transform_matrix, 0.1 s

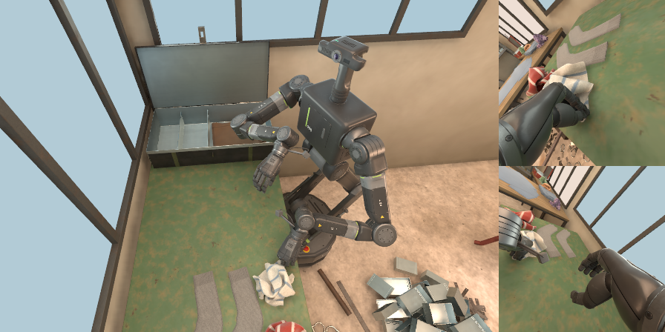R 370 105 1034, 28 14 -95, 84 44 32, 44, tips 15 17 124, 21 76 125, 4 77 125, -12 77 121, -28 79 110. L 405 330 815, 3 1 -100, -86 -50 -3, 0, tips 13 -48 124, 22 -49 125, 3 -45 125, -12 -47 122, -28 -49 109. Base. Camera 719 642 1933, -29 -57 -77, -89 45 0
right matrix: -0.460 0.842 0.283 0.370 0.888 0.437 0.143 0.105 -0.003 0.317 -0.948 1.034; gripper: 0.044; thumb: 0.015 0.017 0.124; index: 0.021 0.076 0.125; middle: 0.004 0.077 0.125; ring: -0.012 0.077 0.121; little: -0.028 0.079 0.110
left matrix: 0.502 -0.864 0.030 0.405 -0.865 -0.502 0.013 0.330 0.004 -0.032 -0.999 0.815; gripper: 0.000; thumb: 0.013 -0.048 0.124; index: 0.022 -0.049 0.125; middle: 0.003 -0.045 0.125; ring: -0.012 -0.047 0.122; little: -0.028 -0.049 0.109
base: 0.000 0.000 0.000

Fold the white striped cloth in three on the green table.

right matrix: -0.460 0.842 0.282 0.370 0.888 0.437 0.143 0.105 -0.003 0.317 -0.949 1.034; little: -0.028 0.079 0.109
left matrix: 0.522 -0.853 0.025 0.402 -0.853 -0.522 0.004 0.316 0.010 -0.023 -1.000 0.814; thumb: 0.020 -0.084 0.103; index: 0.018 -0.026 0.113; middle: 0.005 -0.037 0.119
